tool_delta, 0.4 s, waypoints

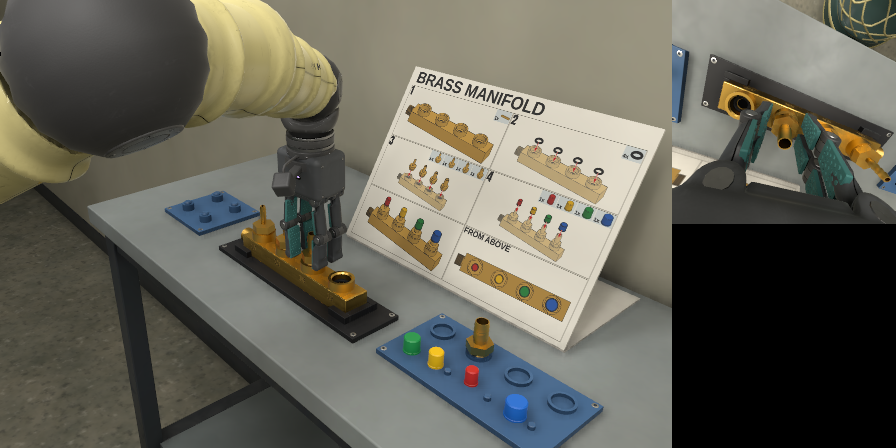R -31 463 853, 1 100 1, -72 0 69, 41. Camera 537, 0 45 89, 100 0 0

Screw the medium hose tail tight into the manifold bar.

R500500499500500500481
